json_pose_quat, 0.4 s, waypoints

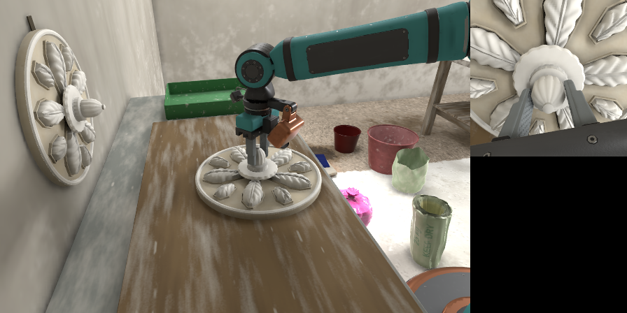R 671 -206 81, 0 0 -100, -63 -77 0, 40. Camera 700 495 488, 3 -86 -50, -100 -2 -4
{"arm": {"position": [0.671, -0.206, 0.081], "rotation": [0.002, 0.942, -0.336, 0.002], "gripper": 0.040}}

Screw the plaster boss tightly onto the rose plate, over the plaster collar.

{"arm": {"rotation": [0.001, 0.920, -0.393, 0.002], "gripper": 0.000}}
